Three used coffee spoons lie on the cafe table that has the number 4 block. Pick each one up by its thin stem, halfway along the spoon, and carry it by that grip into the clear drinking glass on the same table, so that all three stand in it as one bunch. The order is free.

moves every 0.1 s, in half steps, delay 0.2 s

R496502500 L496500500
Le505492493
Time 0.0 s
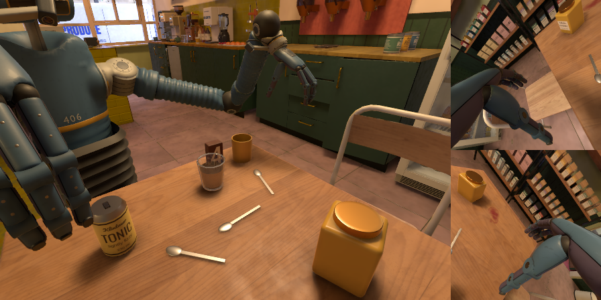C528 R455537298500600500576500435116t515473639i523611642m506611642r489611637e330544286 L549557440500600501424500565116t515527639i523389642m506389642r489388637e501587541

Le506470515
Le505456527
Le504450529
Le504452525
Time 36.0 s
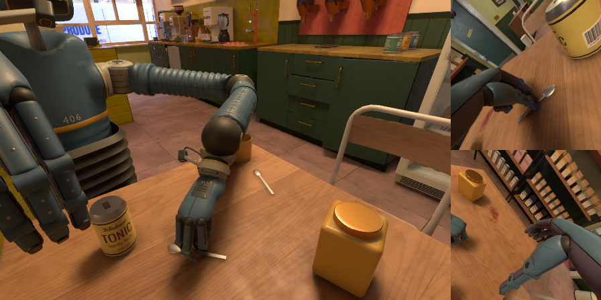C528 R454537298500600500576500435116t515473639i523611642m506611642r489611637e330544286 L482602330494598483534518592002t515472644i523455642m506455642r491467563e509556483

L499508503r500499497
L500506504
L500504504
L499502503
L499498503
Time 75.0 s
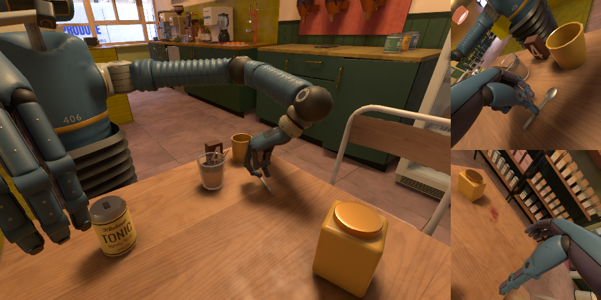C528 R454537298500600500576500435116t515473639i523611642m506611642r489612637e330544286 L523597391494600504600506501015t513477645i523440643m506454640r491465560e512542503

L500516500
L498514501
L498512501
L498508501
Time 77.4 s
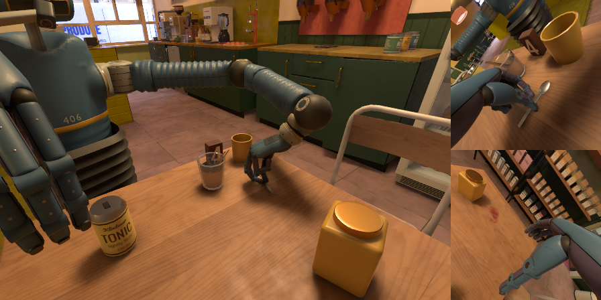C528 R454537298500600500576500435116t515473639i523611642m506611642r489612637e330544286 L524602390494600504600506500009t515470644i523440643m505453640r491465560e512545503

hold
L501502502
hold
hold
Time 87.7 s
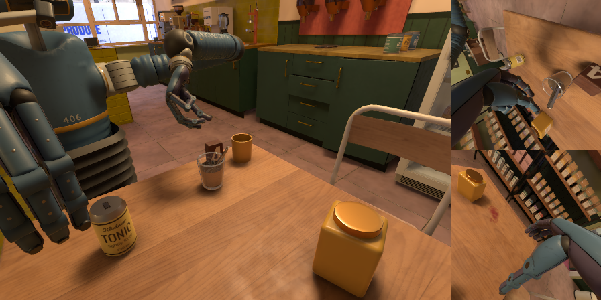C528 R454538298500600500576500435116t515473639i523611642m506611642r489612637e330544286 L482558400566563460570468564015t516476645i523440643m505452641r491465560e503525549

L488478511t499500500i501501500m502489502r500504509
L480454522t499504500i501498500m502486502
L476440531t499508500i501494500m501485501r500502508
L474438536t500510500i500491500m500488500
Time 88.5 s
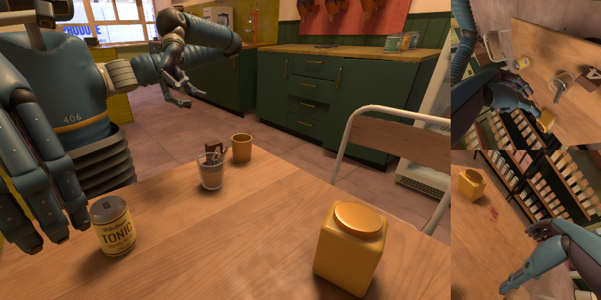C528 R454537298500600500576500435116t515473639i523611642m506611642r489612637e330544286 L477543407566563460570468564041t515486645i524431643m506430642r491469570e500521555

hold
L496496502m500499500
hold
hold
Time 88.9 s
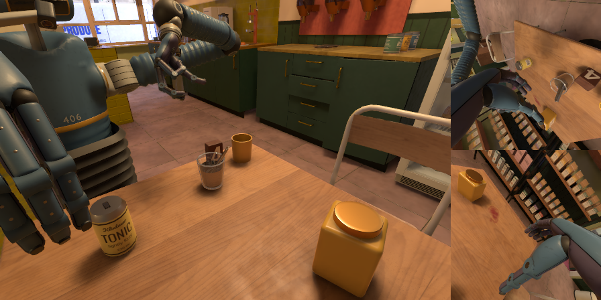C528 R454537298500600500576500435116t515473639i523611642m506611642r489612637e330544286 L475539411566563460570468564061t515497644i524420643m506421642r491469570e499519558

hold
hold
hold
L496498500
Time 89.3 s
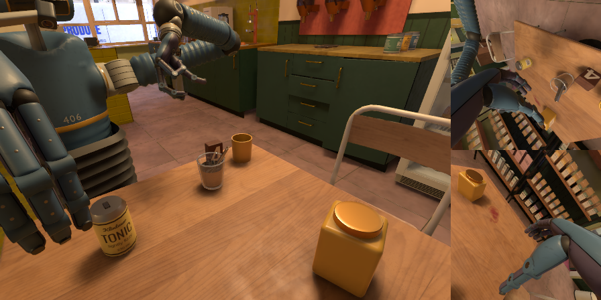C528 R455537298500600500576500435116t515473639i523611642m506611642r489612637e330544286 L476539411566563460570468564062t515497644i524420643m506420642r491469570e499519558

hold
hold
hold
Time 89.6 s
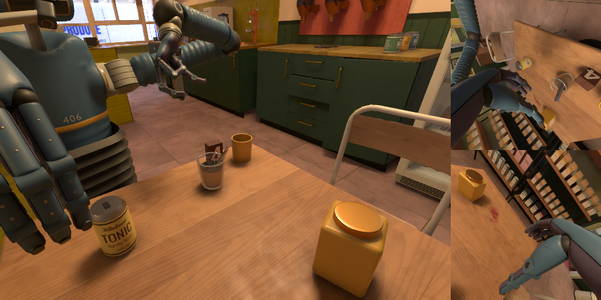C528 R455537298500600500576500435116t515473639i523611642m506611642r489612637e330544286 L475538411566563460570468564062t515497644i524420643m506420642r491469570e499519558

L496500500
done
